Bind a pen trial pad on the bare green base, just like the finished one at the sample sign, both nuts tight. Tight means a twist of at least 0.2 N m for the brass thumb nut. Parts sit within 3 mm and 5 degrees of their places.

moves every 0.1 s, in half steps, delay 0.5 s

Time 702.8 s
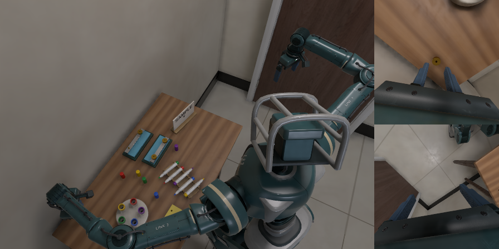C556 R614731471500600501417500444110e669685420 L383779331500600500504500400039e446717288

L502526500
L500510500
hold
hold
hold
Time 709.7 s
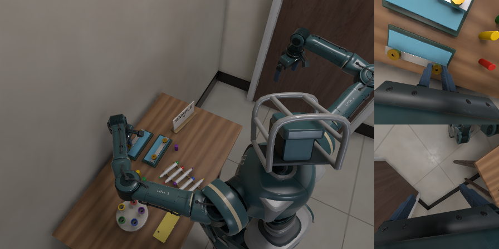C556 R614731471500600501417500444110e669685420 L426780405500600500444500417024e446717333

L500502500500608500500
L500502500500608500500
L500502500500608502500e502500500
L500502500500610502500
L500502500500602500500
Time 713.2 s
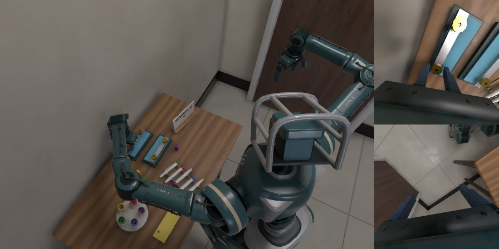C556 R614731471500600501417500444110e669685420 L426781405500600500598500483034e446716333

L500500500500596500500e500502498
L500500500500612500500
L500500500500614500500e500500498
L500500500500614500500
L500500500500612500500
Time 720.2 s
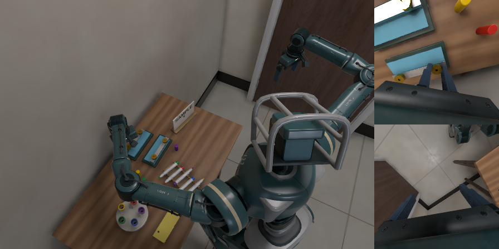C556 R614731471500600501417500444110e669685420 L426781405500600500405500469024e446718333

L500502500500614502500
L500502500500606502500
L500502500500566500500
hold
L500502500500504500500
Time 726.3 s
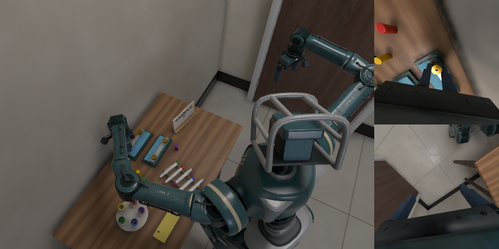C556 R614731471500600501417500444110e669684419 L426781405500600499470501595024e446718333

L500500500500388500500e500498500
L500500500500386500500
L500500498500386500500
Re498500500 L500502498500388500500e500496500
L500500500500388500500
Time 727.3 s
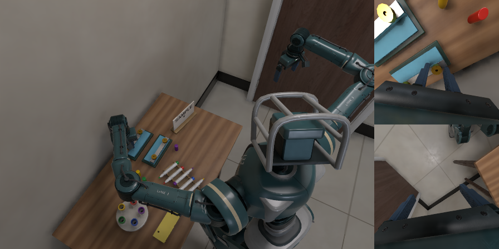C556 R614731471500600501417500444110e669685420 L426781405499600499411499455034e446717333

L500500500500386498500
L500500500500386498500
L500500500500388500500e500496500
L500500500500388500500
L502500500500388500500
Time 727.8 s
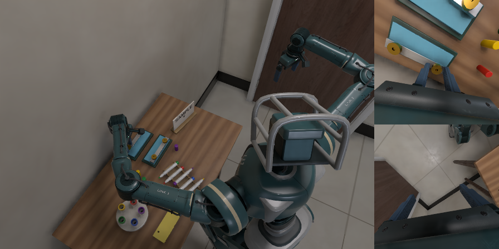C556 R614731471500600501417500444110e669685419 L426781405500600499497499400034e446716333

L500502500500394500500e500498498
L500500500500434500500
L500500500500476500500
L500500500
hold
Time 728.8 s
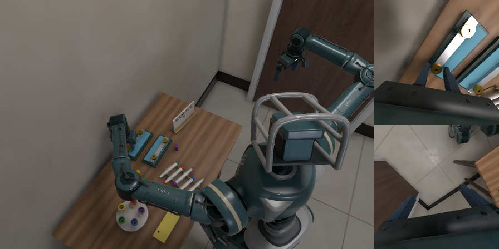C556 R614731471500600501417500444110e669685420 L426781405500600499599500487034e446716333

L500500500500614500500
L500500500500612500500
Re500500500 L500500500500612500500e500498500
L500500500500614500500
L500500500500614500500
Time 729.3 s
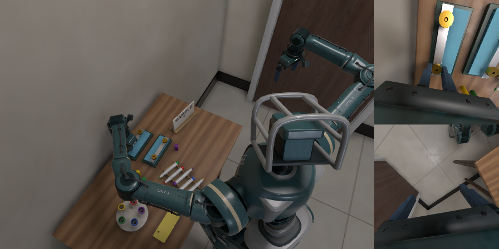C556 R614731471500600501417500444110e669685420 L426781405500600499570499428024e446716333

L500500500500612500500e501502496
L500500500500612500500
L500500500500614500500
Re500500500 L500500500500614500500e500498498
L500500500500612500500
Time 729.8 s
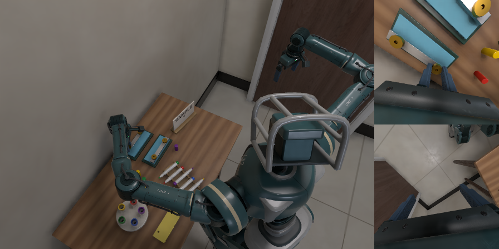C556 R614731471500600501417500444110e669685420 L426781405500600499470499404024e446717333

L500498500500614500500
L500498500500614500500e498502498
L500498500500612500500
L500498500500612500500e498498498
L500498500500614500500
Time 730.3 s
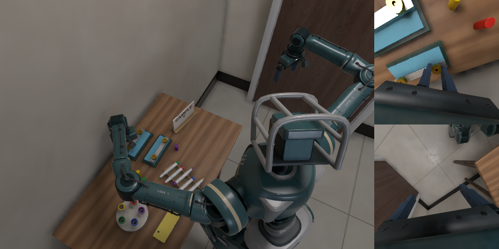C556 R614731471500600501417500444110e669685420 L426781405500600499402500480024e446717333

L500498500500606500500
L500498500500566500500
hold
L500498500500504500500
hold
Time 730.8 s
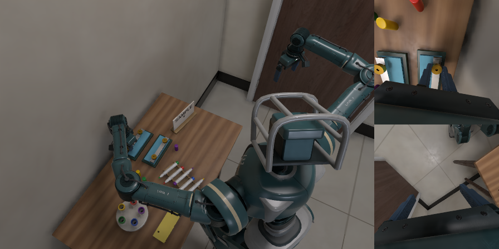C556 R614731471500600501417500444110e669685420 L426781405500600499435500576024e446718333

hold
hold
hold
hold
L500496498
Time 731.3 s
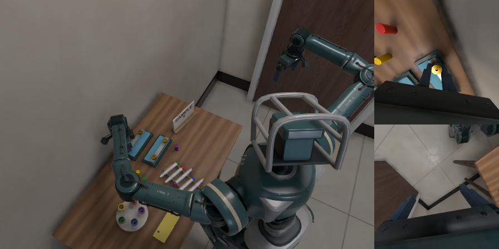C556 R614731471500600501417500444110e669685420 L426781405500600499470501596024e446719333

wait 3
L500496498500452500510e498492500
L500496498500404500500
L500498500500388500500
Re498500500 L500504500500386500500e500498502
L500502500500386500500
L500498500500388500500
Re500500500 L500500500500388498500e500496502
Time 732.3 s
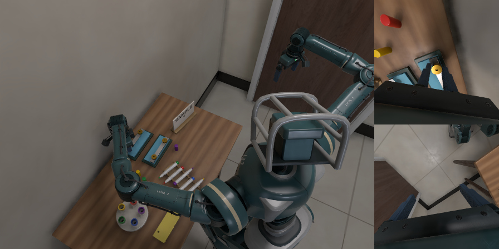C556 R614731471500600501417500444110e669685420 L426780405500600500439500580034e446718333

L500502500500386498500
L500500500500386500500
L502500500500388500500
L502500500500388500500e502494500
L500500498500386500500
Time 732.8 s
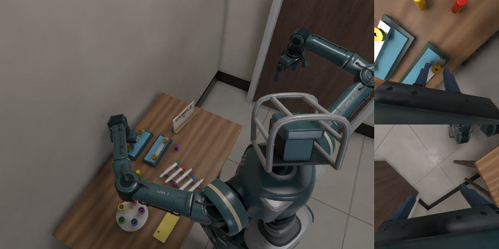C556 R614731471500600501417500444110e669685419 L426781405500600499403500475034e446717333

L500498500500386500500
Re500500498 L500500500500386498500e500496500
L500500500500388500500
L500500500500388500500
L500500500500388500500
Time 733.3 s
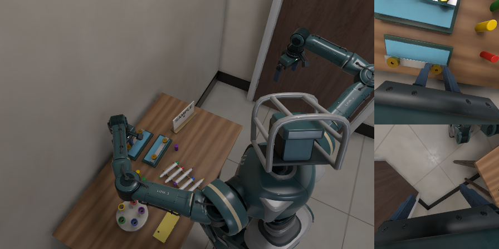C556 R614731471500600501417500444110e669685419 L427781405500600499465499406034e446717333

Re500500500 L498500500500386500500e500494500
L500500500500386500500
L500500500500394500500
L500500500500434500500
hold
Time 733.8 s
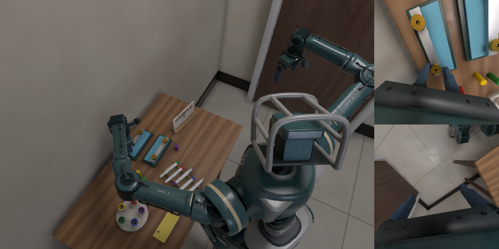C556 R614731471500600501417500444110e669684419 L427781405500600499566499424034e446717333

hold
hold
hold
hold
L500502500
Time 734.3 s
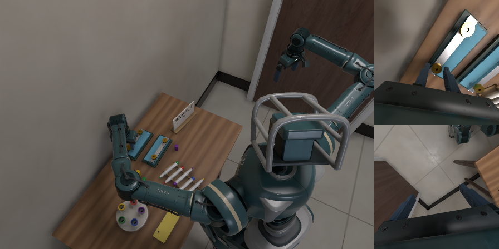C556 R614731471500600501417500444110e669684419 L426781405500600499599500487034e446716333

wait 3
L500500500500546500479e500498498
L500500500500594500500
L500502500500612500500
Re498500500 L502502500500614500500e500500500
Re500508502 L502502500500612500500
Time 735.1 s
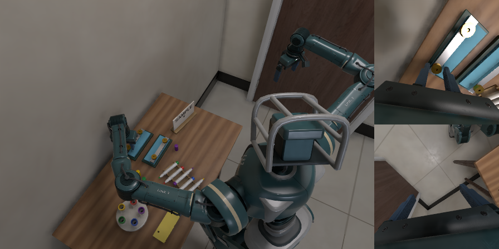C556 R614731471500600501417500444110e669684419 L426781405500600499598500482033e446716333

L502502500500612500500
L502502500500614500500
L502502498500614500500e500498502
L502502498500614500500
L502502498500614500500
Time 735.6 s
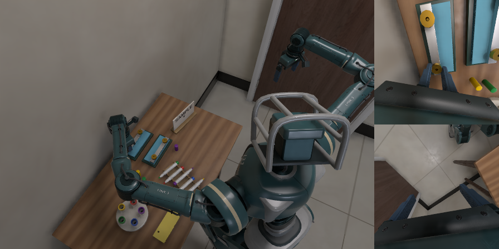C556 R614731471500600501417500444110e669685420 L426781405500600499534499406024e446716333

L502502498500612500500
L502502498498612500500e502500498
L502502498498614500500
L500502498498614500500
L500502498498614500500e500502500
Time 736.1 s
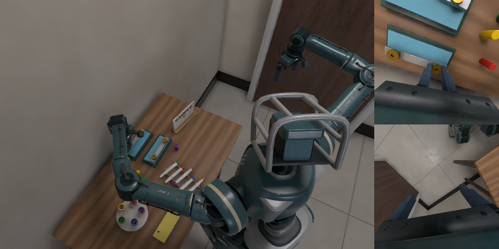C556 R614731471500600501417500444110e669685420 L426781405500600500442500418024e446717333

L500502498498612500500
L500502498500612500500
L500502498500614500500e498500498
L500502498500614502500
L500502498500604502500
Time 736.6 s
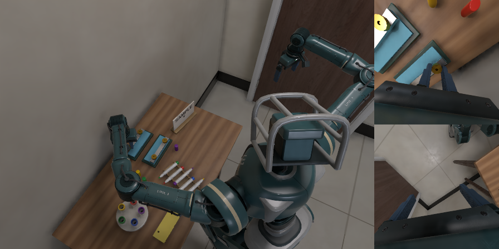C556 R614731471500600501417500444110e669685420 L426781405500600500401500511024e446718333

L500502498500566500500
hold
hold
hold
L498502498500454500510e498494498
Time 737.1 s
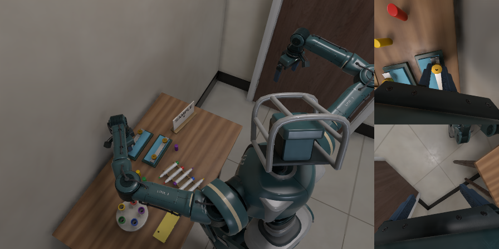C556 R614731471500600501417500444110e669685420 L427781405500600500465500594024e446718333

L498502498500408500500
L500502500500390500500
L500500500500390500500e500496502
L500498500500390500500
L500498500500390500500
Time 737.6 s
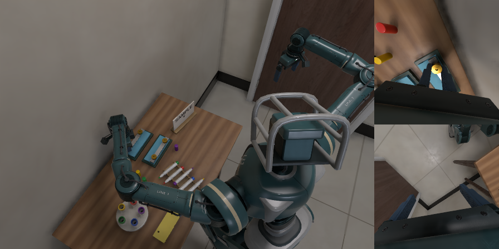C556 R614731471500600501417500444110e669685420 L426781405500600499449501586030e446718333

Re498500500 L500502500500390500500e500498502
L500500502500392500500
L500498502500392500500
Re498500500 L500500500500392500500e500496500
L500502498500390500500
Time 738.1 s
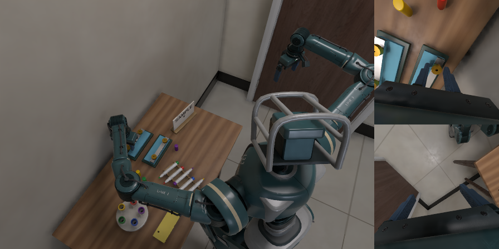C556 R614731471500600501417500444110e669685420 L426781405500600499400500499034e446718333

L500500500500392498500
L500498500500392500500e502494502
L500500500500390500500
L500500500500390500500
L500500500500398500500
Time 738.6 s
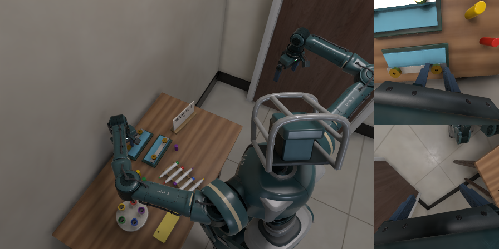C556 R614731471500600501417500444110e669685419 L426781405500600499441499420034e446717333

L500500500500438500500
L500500500500478500500
hold
L500500500
L500500500500508500483
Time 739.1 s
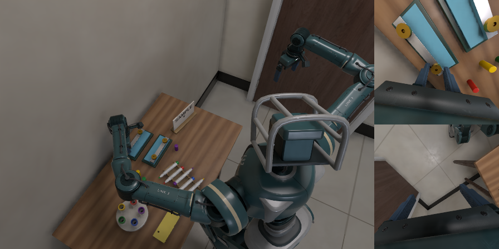C556 R614731471500600501417500444110e669685419 L426781405500600499537499407034e446717333

L500500500500546500500e500496498
L500500500500586500500
L500500500500606500500
Re498500500 L500500500500610500500e500498500
L500500498500608500500
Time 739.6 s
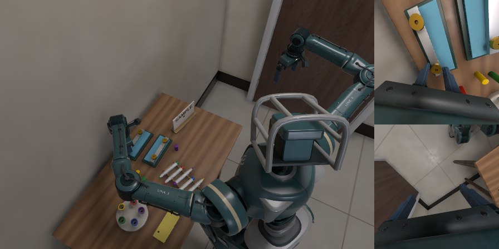C556 R614731471500600501417500444110e669685419 L426781405500600499540499408026e446717333

L500500498500608500490
L500500498500608500500
L500500498500608500500e498500498
L500500498500608500500
L500500498500604500500
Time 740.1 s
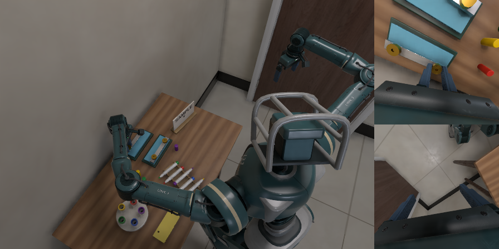C556 R614731471500600501417500444110e669684419 L426781405500600499454499411024e446717333

L500500500500486500500
hold
hold
hold
hold
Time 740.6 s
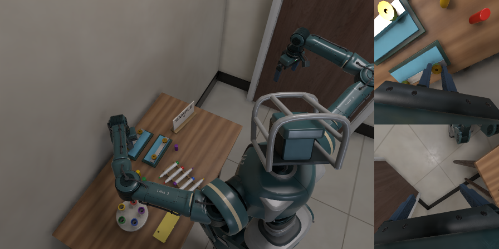C556 R614731471500600501417500444110e669684419 L426781405500600499401500489025e446718333

L500500500500530500500e500494502
L500500500500562500500
R500500500 L500500500500576500500
L500500500500578500500
L500500500500578500500
L500500500500572500500e500496502
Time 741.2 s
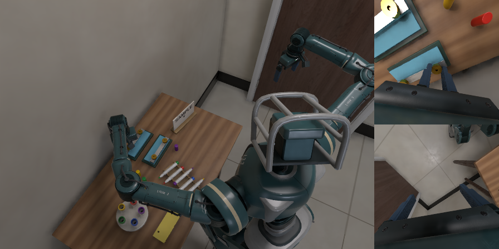C556 R614731471500600501417500444110e669684420 L426781405500600499405500469024e446718333

L500500500500544500500
L500500500500518500500
hold
hold
L500500500500502500515
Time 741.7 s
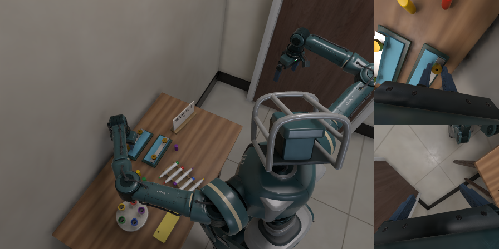C556 R614731471500600501417500444110e669684420 L426781405500600499407500536024e446718333

hold
hold
hold
L500496500
L500476500
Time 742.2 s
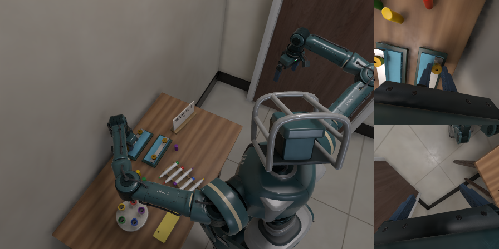C556 R614731471500600501417500444110e669684420 L426781405500600499412501548030e446718333

L502452498
L517428484
L536416465
L552422447e489464436
L562438438
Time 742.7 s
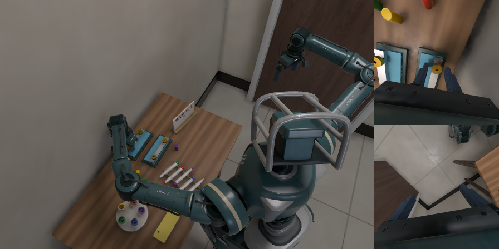C556 R614731471500600501417500444110e669684420 L426781405500600499413501549039e446717333

L555458444
L540474460
L523488479
hold
hold
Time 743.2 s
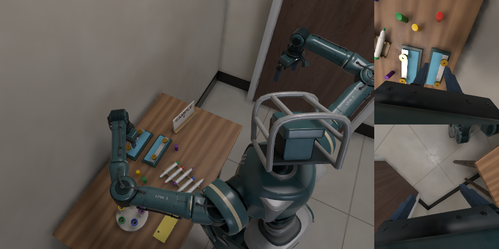C556 R614731471500600501417500444110e669684419 L435761397500600500413500549039e443709320

L500502500
hold
hold
hold
hold
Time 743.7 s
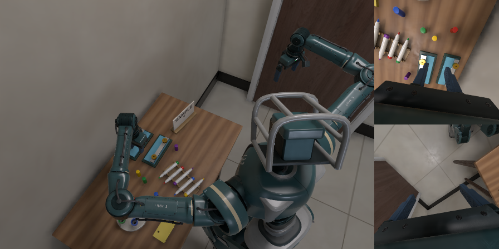C556 R614731471500600501417500444110e669684419 L442756389500600500413500549039e443708315

hold
hold
hold
hold
hold
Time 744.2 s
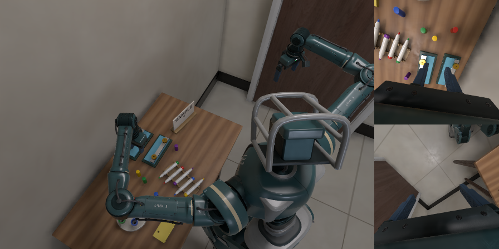C556 R614731471500600501417500444110e669684419 L442756389500600499413501549039e443708315

hold
hold
hold
hold
hold
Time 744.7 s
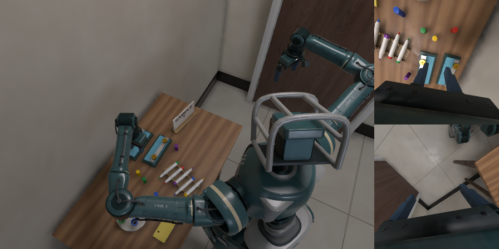C556 R614731471500600501417500444110e669684419 L442756389500600499413501549039e443708315

done
